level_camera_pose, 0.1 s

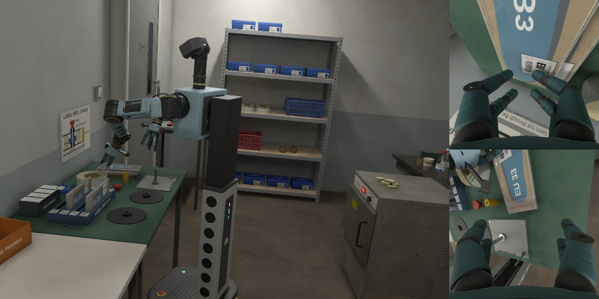R -398 551 2107, -22 89 -40, 15 44 89, 112, tips 19 -66 131, 19 66 131, -19 66 131, -19 -66 131. L -623 641 2026, -50 82 30, 2 35 -94, 28, tips 19 19 129, 19 -25 130, -19 -19 131, -19 18 131. Base. Camera 1533, 2 25 97, 100 -8 0
R400638777478589460515544589112t500500500i500500500m500500500r500500500 L344660757450582530502535406028t500500500i500500500m500500500r500500500 B500500500

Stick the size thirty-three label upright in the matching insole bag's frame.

R400638777479589460515544589112 L344662756450582529502535406013t500497501i500513499m500507498r500493498
